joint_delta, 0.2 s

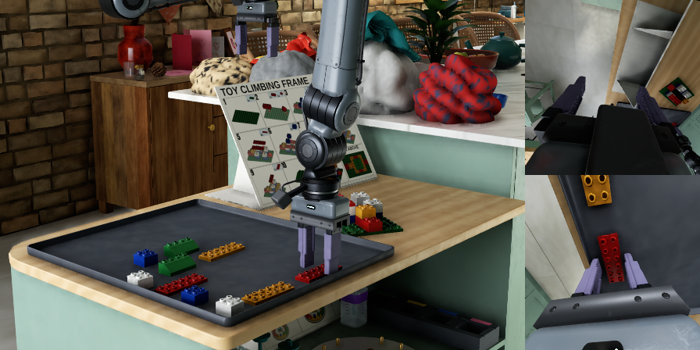R joints 6 64 -94 80 -3 -15 91, 69 -472 26, 0 0 -100, -3 100 0, 43. L joints 23 -6 -13 82 1 -106 13, 546 118 326, 0 0 -100, 0 -100 0, 94. Torso joints 683. Base. Camera -1076 -1389 540, 72 66 -24, 68 -74 0

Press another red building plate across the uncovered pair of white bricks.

R498486501479501506500500 B500500500
